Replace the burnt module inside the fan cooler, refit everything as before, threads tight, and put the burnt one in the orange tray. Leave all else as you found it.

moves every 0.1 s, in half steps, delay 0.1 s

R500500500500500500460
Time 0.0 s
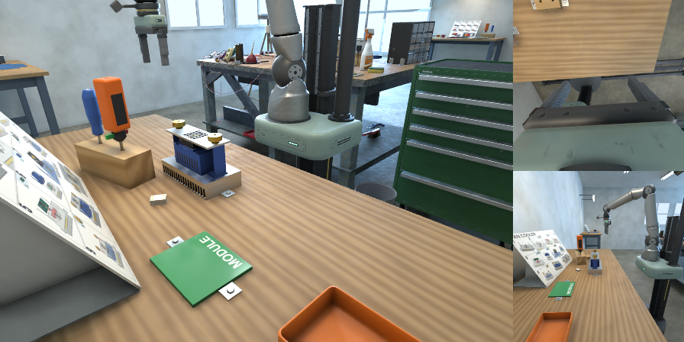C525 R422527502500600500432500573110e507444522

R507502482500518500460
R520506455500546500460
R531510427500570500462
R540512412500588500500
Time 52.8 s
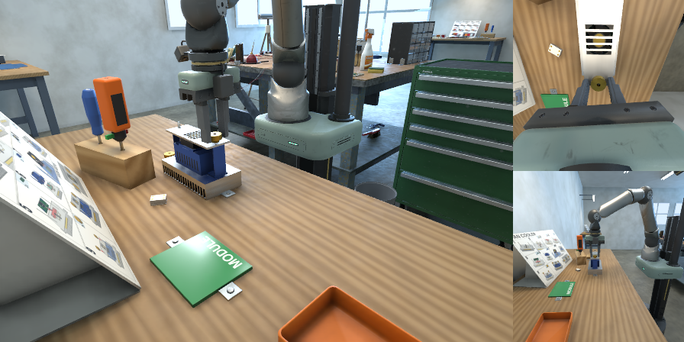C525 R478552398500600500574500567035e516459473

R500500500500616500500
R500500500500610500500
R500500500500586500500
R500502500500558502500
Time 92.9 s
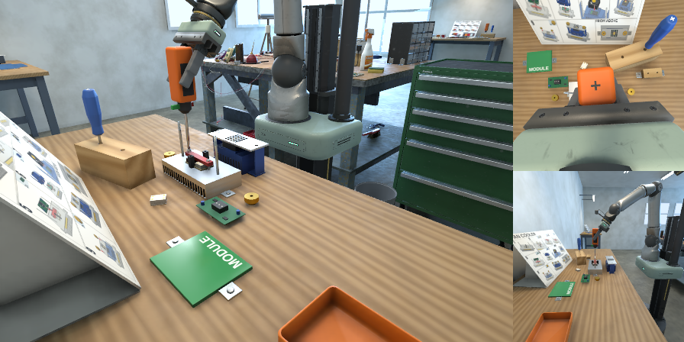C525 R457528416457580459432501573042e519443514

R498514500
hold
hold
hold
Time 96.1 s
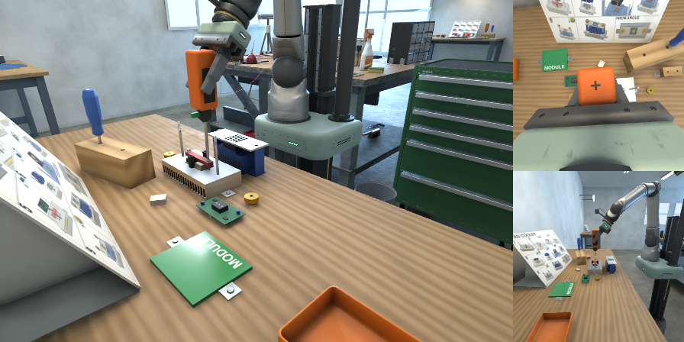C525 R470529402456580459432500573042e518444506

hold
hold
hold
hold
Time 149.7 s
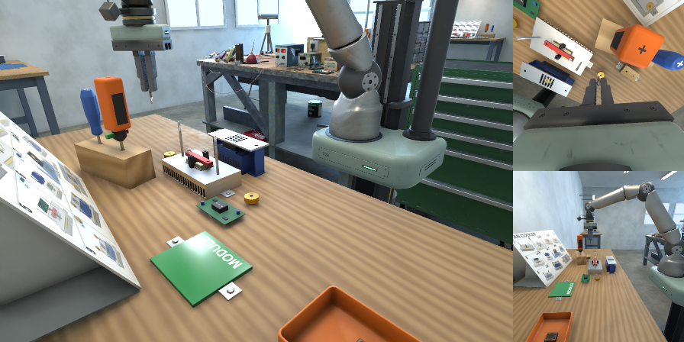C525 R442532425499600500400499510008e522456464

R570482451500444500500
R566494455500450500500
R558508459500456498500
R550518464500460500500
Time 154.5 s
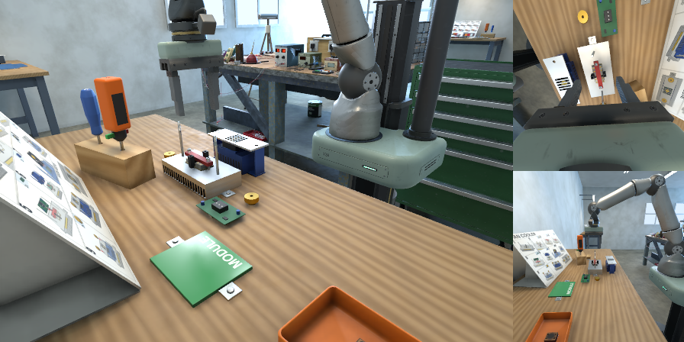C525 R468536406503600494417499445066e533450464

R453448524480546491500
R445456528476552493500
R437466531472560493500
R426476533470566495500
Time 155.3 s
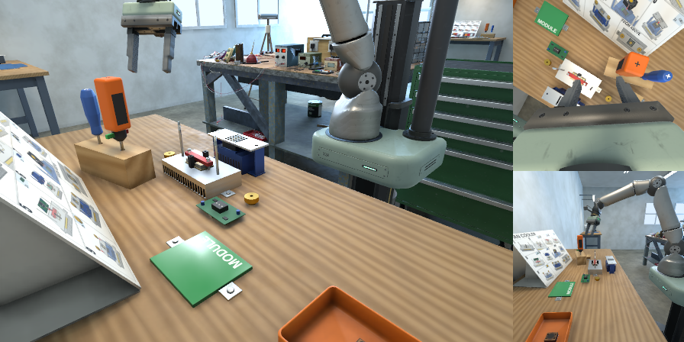C525 R442522419488590457403500526066e532450473

R457554522486536509500
R473566517492524508500
R484562509496512504500e477508511
R494548502498504502500
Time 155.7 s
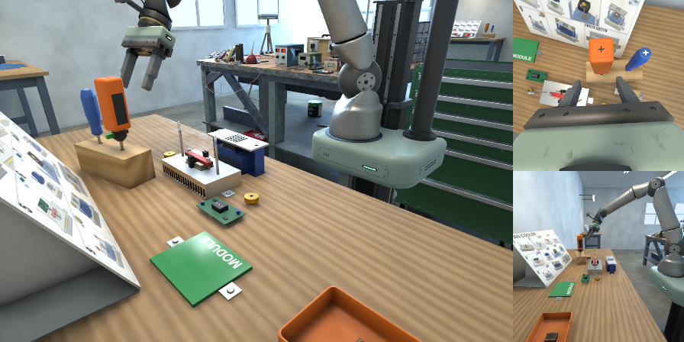C525 R431533425469583453416500554066e530451475

R500526500
R502508498500500500500
hold
hold
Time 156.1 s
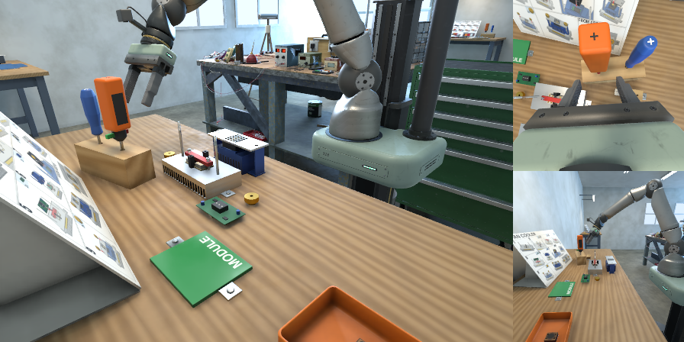C525 R430539425468582452417500556066e527452476

R487508481500502500500
R474516465500504500500
R470516457
R472506459
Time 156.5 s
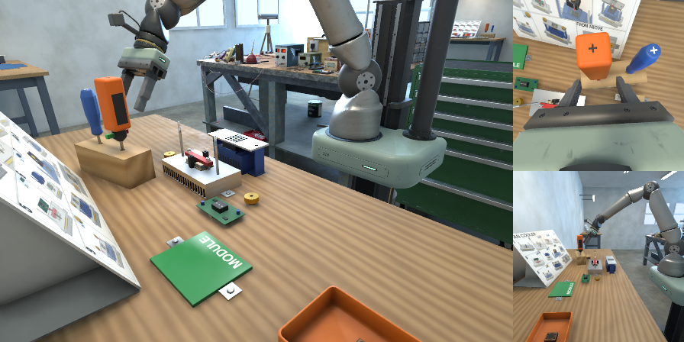C525 R427542420467582453418500557066e524454474

R476500463
R479500469
R487498481
hold
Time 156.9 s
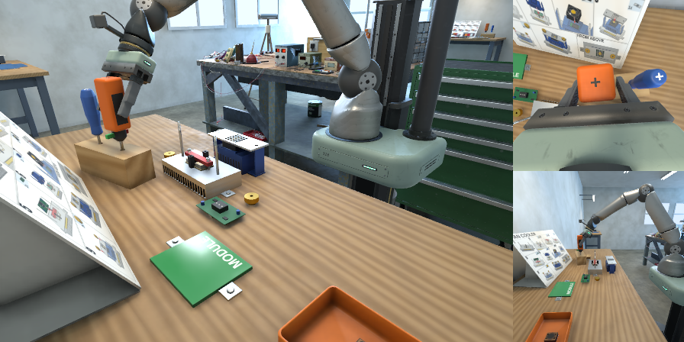C525 R421542413467582453418500557066e519457470

hold
hold
R500500500500500500460
R500500500500500500460
R500500500500500500460
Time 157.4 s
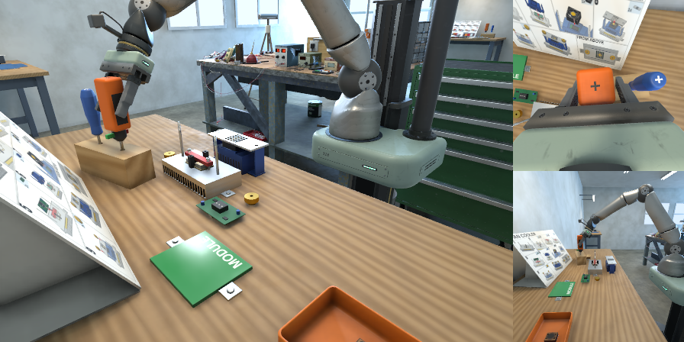C525 R421542412467582453418500557048e518458470

R500502502500500500490
R500502502500500500490
R500502502502500500490
hold
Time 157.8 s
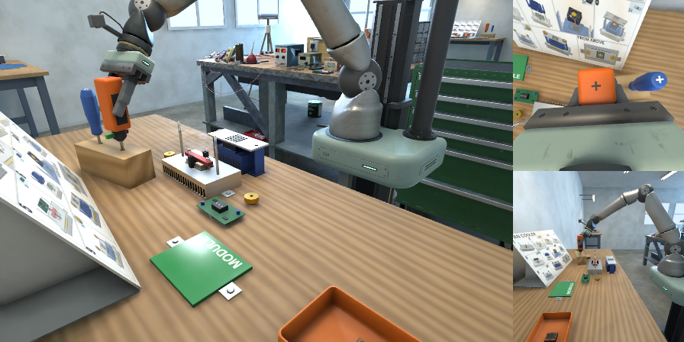C525 R421542412467582452418500557042e518458470

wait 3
R500470502
R500438502
R500414500
R500412502
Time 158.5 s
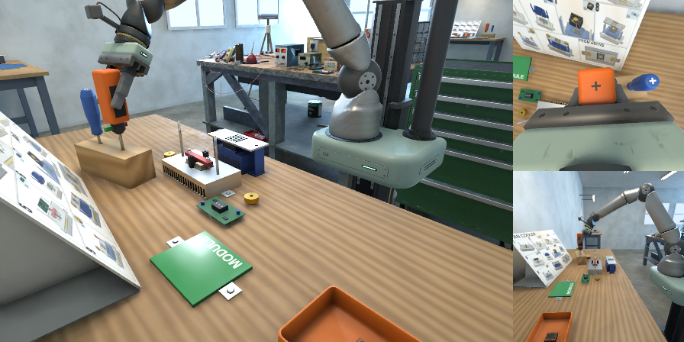C525 R421535412468582453418501557042e520456470

R504422502
R512438505502498500500
R526466511506494496500
R543492520510488492500
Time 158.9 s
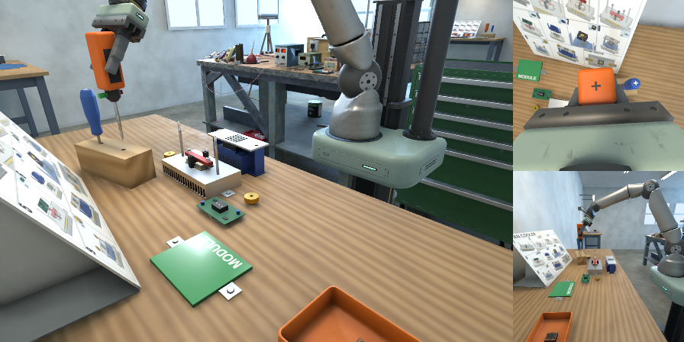C525 R423519413468583454418500557042e525453469

R569516531519482489500
R592532540527476487500
R602538547529474485500
R598538546529474485500
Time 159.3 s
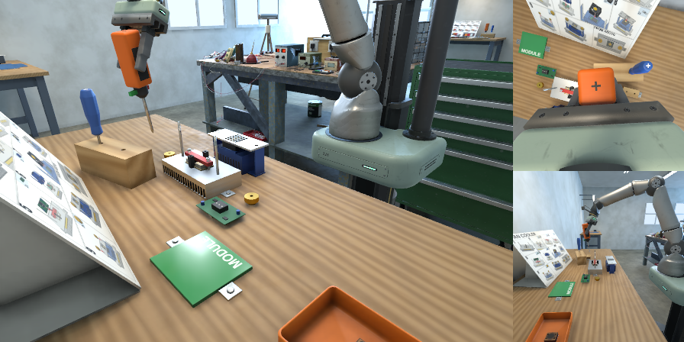C525 R437522419480590462411499545042e533450471

R576530537523480489500
R553518524516486495500
R527508513508492496500
hold
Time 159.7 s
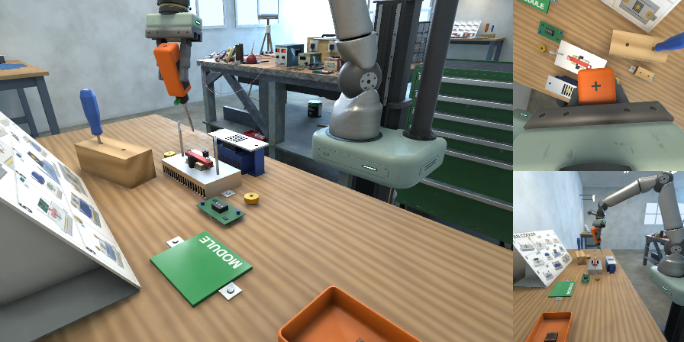C525 R454528428492597476405500531042e541447471

hold
hold
R500524498
R498548494498500502500
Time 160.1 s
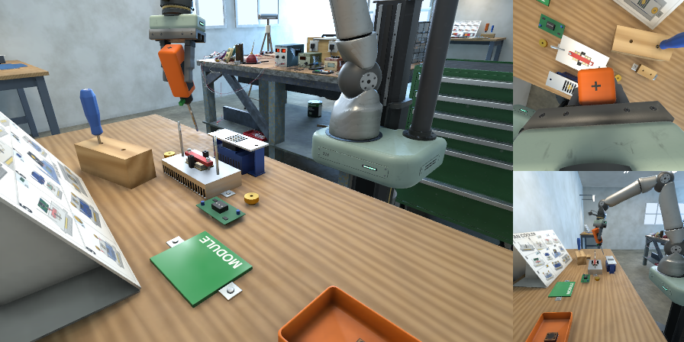C525 R455529428493597477405500530042e541447471

R497544488
R497526484
R495512482
R495506484
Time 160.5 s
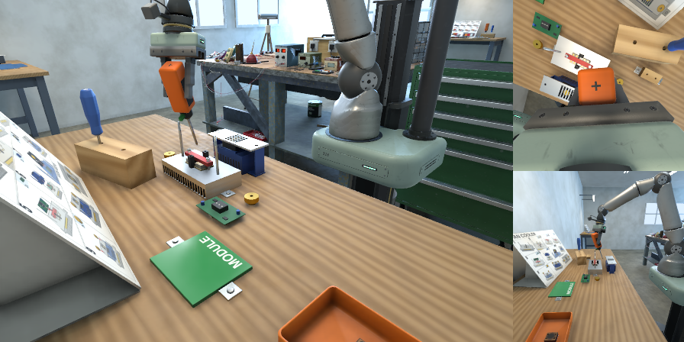C525 R455538426492597476405500530042e537448470

R496502490
hold
hold
R505490518
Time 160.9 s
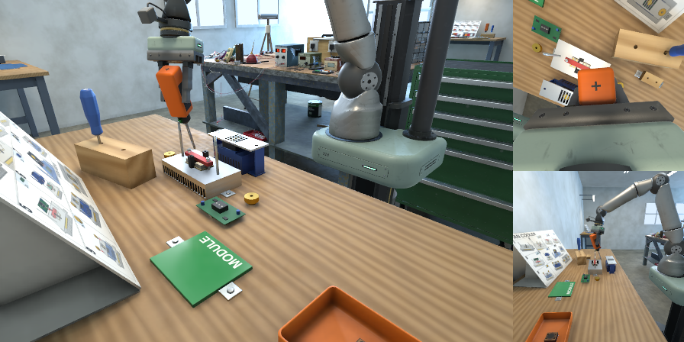C525 R454539423492597476405500530042e536449469

R511484533
R513472531
R511464519498504500500
R516458503494510502500
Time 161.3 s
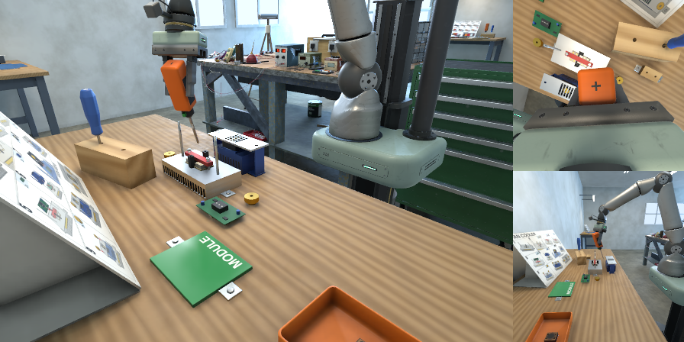C525 R456535428492597476405500530042e540447471

R523458485488518503500
R530466453482528507500
R535476427477536513500
R540480410475544517500
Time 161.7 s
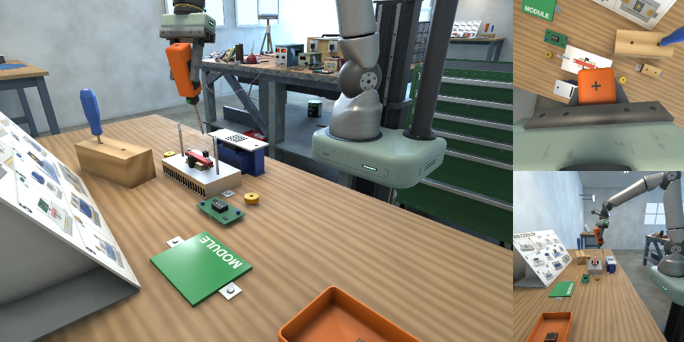C525 R460527424485594469410500543042e549444473

R542482406473546519500
R533486423479538517500
R522490449485526511500
R511494474492512506500
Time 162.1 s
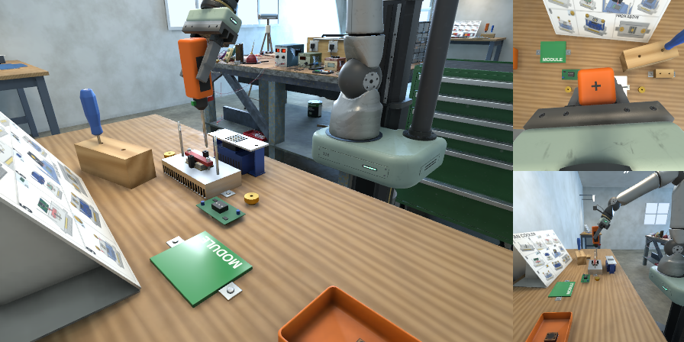C525 R468524405461584462428499570042e562442473

R504496492
hold
hold
R502508502
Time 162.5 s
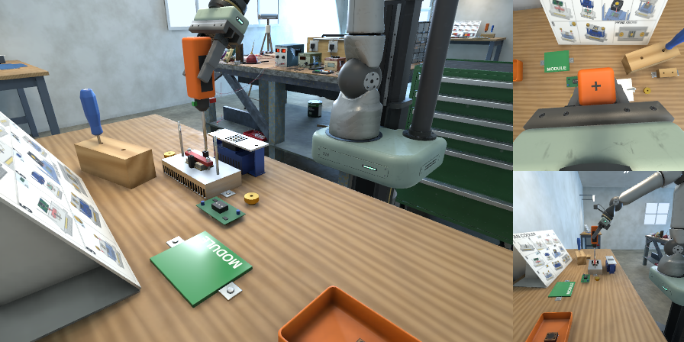C525 R470523402457581461432500573042e564442473

R502518504
R502522504
R502518502
R502516502
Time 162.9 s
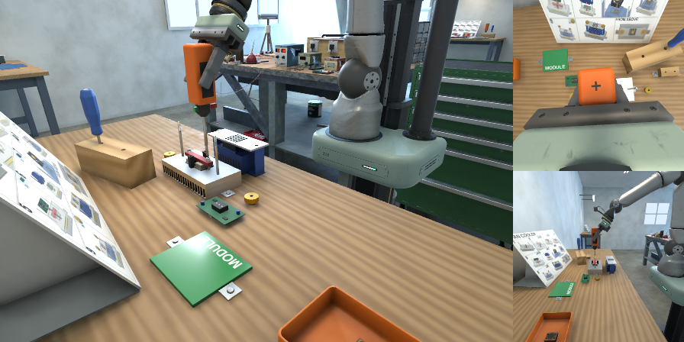C525 R470527402457581461432500573042e563442473

R500516500
R500514500
R498514500500500500500
hold
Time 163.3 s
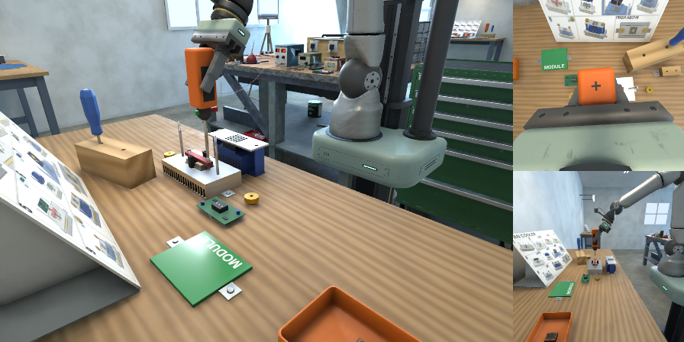C525 R470528402457581460432500573042e562442473

hold
hold
hold
hold
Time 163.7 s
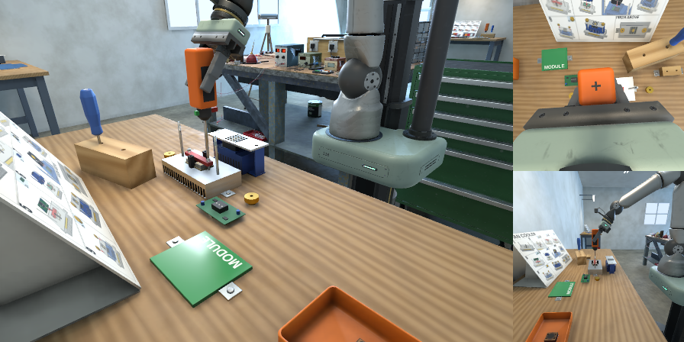C525 R470528403457581460432500573042e562442473

hold
hold
R500508498
R500500498
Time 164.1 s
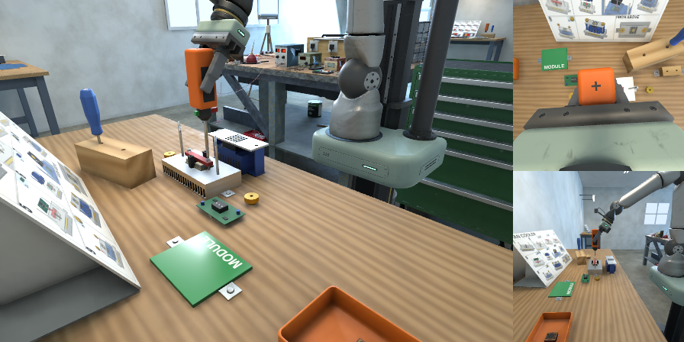C525 R470528403457581460432500573042e562442473

R500490500
R498478502
R494470508
R485474515
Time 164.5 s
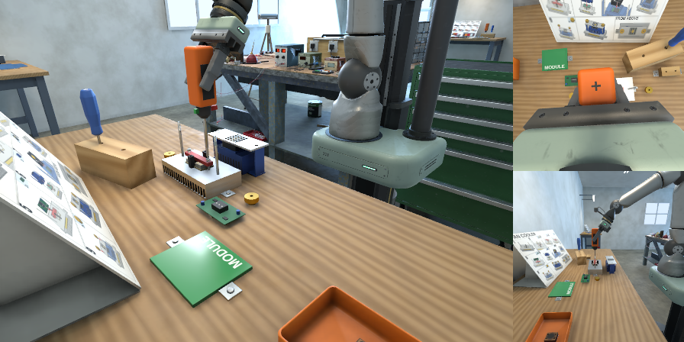C525 R470526403457581461432500573042e563442473

R471484533
R456494548
R454500550
R460502542
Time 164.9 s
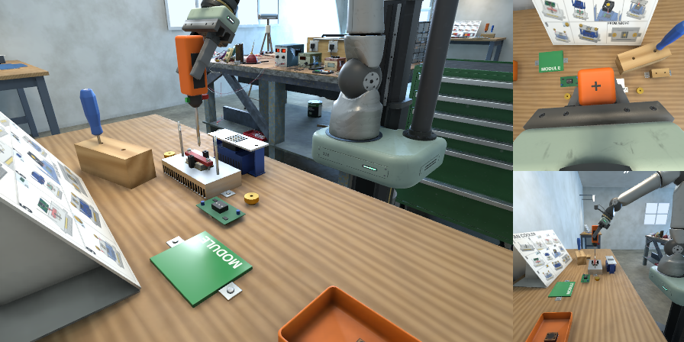C525 R464523409457581460432500573042e562442474

R473510529
R485520517
R494520508
R500518502
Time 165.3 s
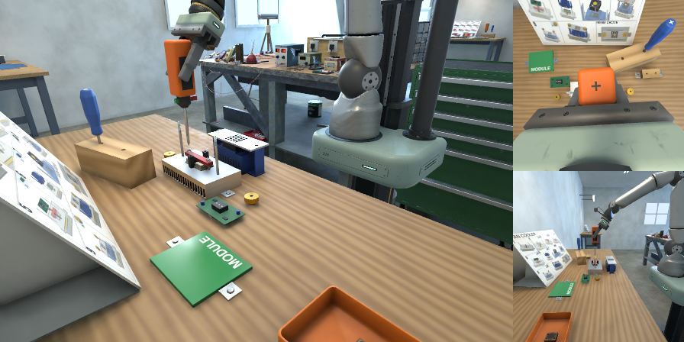C525 R457525416457581460432500573042e558442474

R502518500
R502516500
R500514500
hold
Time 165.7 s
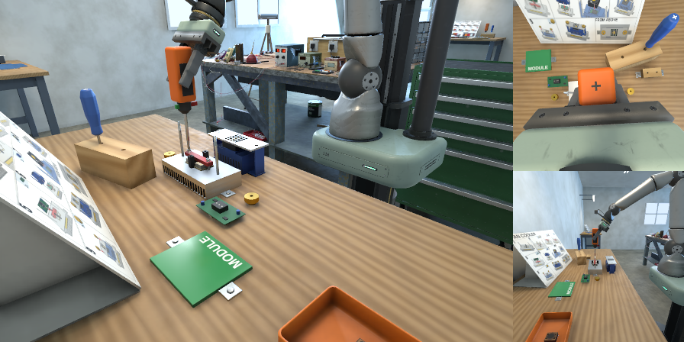C525 R457528416457581460432500573042e557443473

hold
hold
hold
R498516500
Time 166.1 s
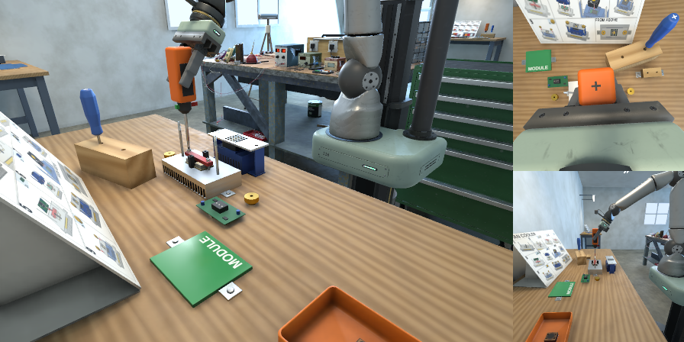C525 R457528417457581460432500573042e557443473

hold
hold
R500516498
hold
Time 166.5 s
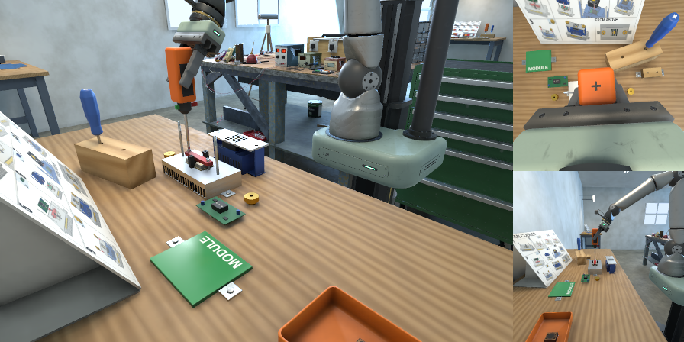C525 R457528417457581460432500573042e557443473

hold
hold
hold
hold
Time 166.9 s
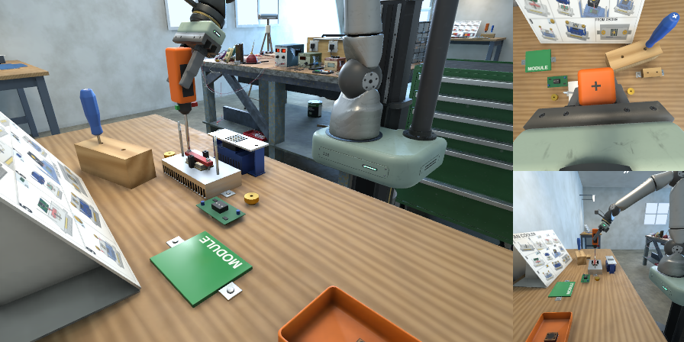C525 R458528417457581460432500573042e557443473

hold
R498516500
hold
hold
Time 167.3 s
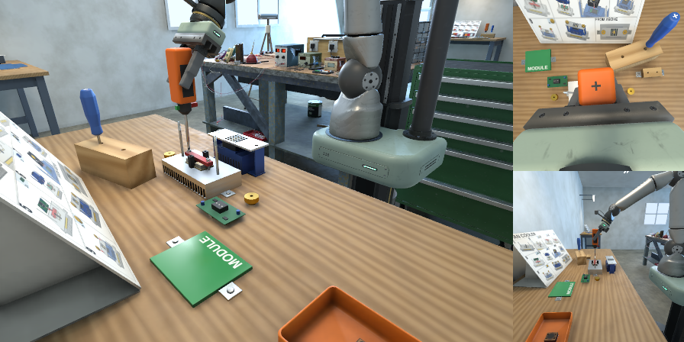C525 R457529417457581460432500573042e557443473

hold
hold
hold
R500514498
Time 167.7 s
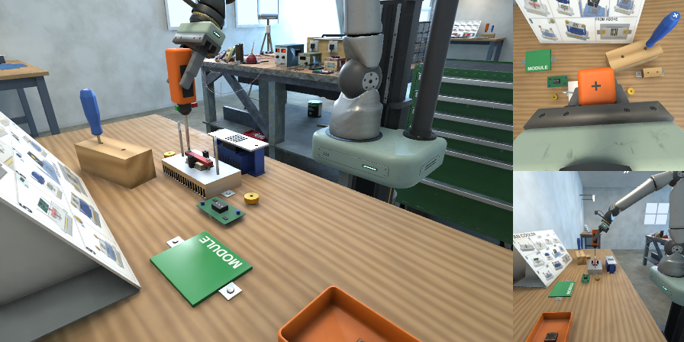C525 R457529417457581460432500573042e557443473

hold
hold
R500514500
hold
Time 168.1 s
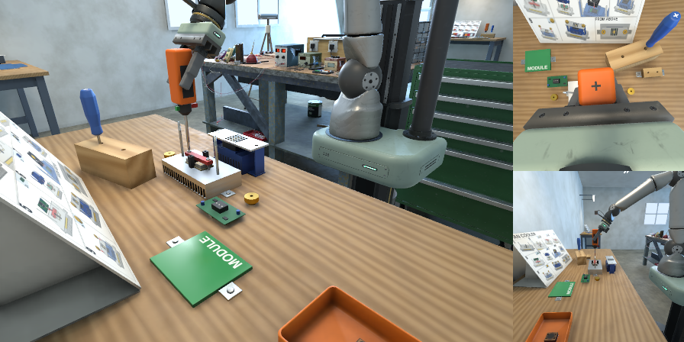C525 R458529416457581460432500573042e557443473

hold
R498514502
hold
hold
R498508500500498500500
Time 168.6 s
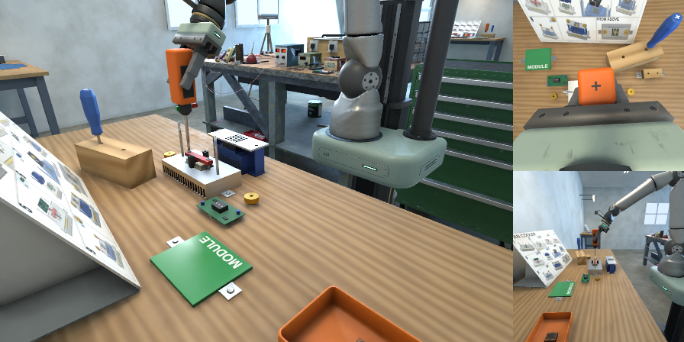C525 R458529416458581460431500572042e557443473

R500500500500494500500
R500490500500494500500
R500478498
R506470492
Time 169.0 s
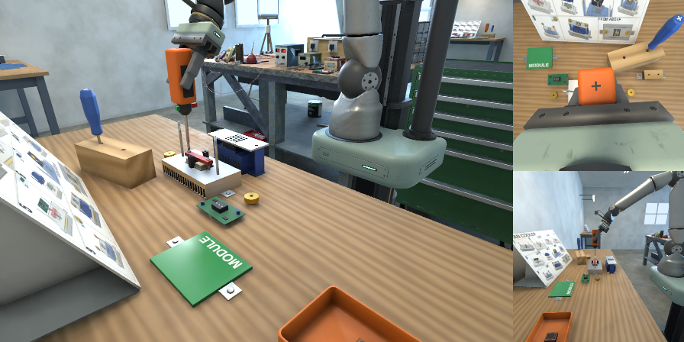C525 R457528416459581458429500570042e557443474

R517474485500502500500
R531484467500504500500
R544494454500504500500
R546498450500504500500
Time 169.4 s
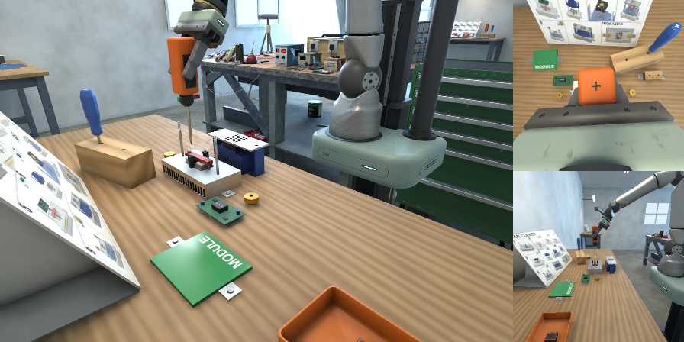C525 R461523412459581459429500571042e561442474

R540500458500506500500
R527510471
R515520485
R506522496
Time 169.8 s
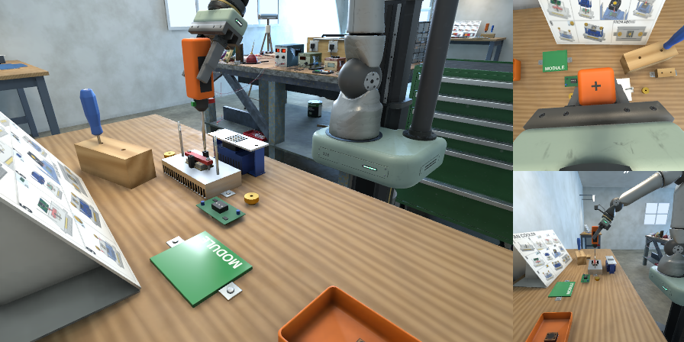C525 R470524403457581460432500573042e564442474

R502518498
R500516500
R500516500
R500518500
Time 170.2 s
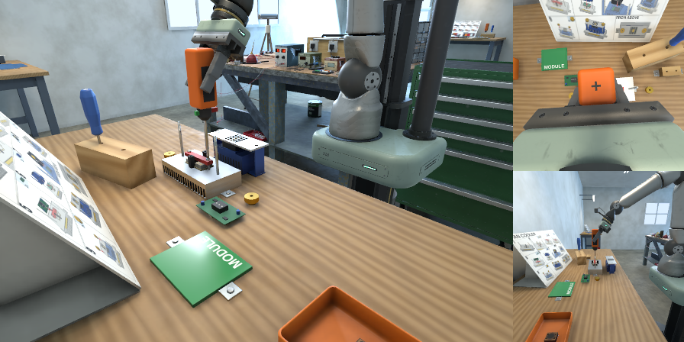C525 R470528402457581460432500573042e562442473

hold
hold
hold
hold
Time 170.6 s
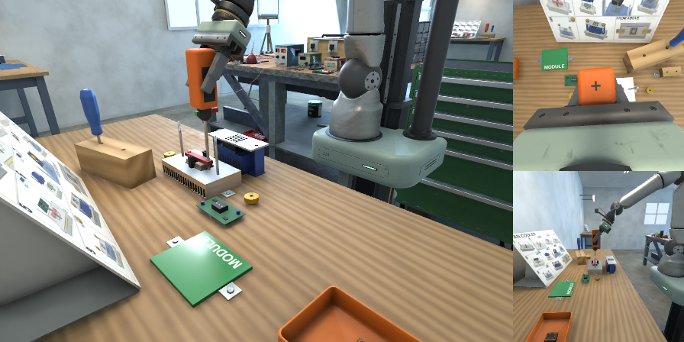C525 R471528402457581460432500573042e562442473

hold
R498516502
hold
hold
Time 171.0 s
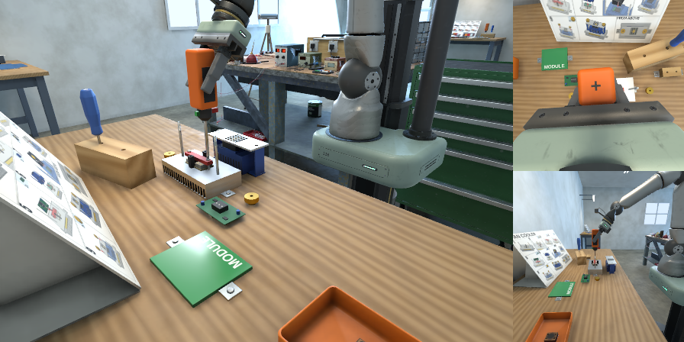C525 R470528402457581460431499573042e562442473

R498516502
hold
R498516502
hold
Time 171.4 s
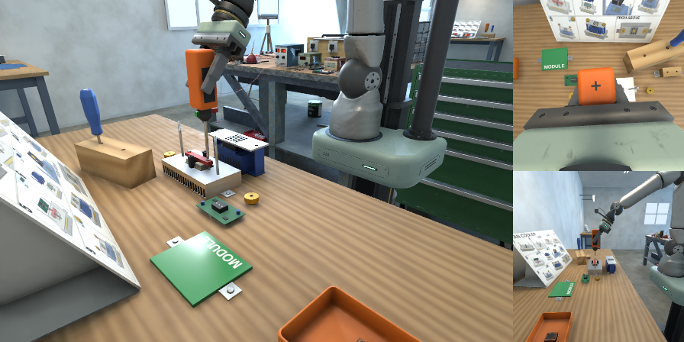C525 R470529402457581460432500573042e562442473

hold
hold
hold
hold
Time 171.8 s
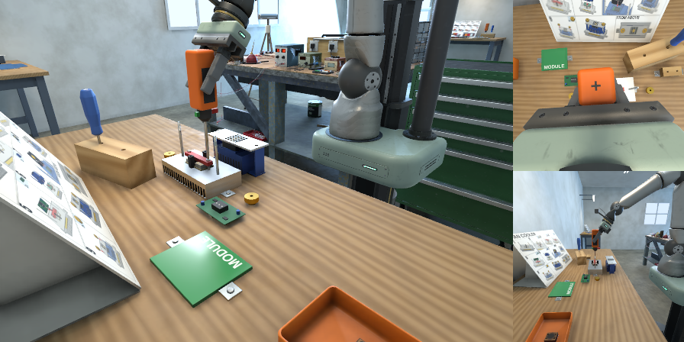C525 R470529402457581460432500573042e562442473

R500516500
hold
hold
hold
